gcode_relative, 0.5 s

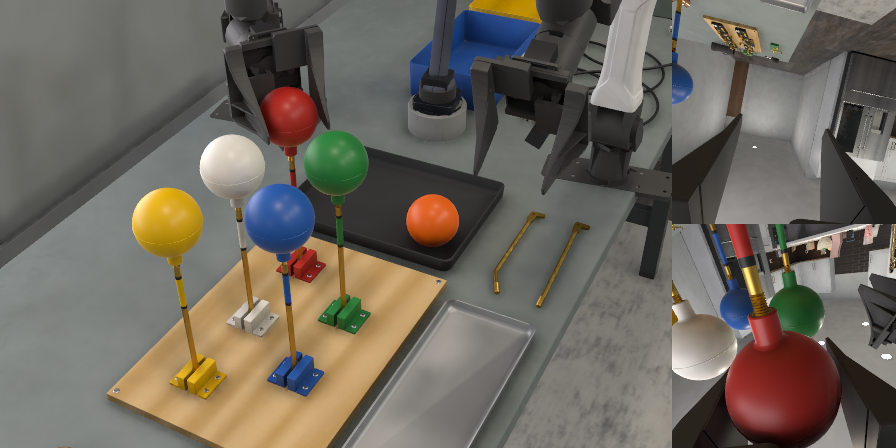R 464 -42 256, 72 69 0, -69 72 0, 75. L 501 233 270, 91 -13 -40, 14 99 -1, 75. Camera 1339 393 842, -73 -32 -60, -37 93 -4

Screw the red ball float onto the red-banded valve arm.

T1 G91 G1 X-26.6 Y-26.5 Z0.3 A0.1 B-0.2 C-0.4 S75.0
T2 G91 G1 X0.0 Y0.2 Z0.0 A0.0 B0.0 C0.0 S74.7
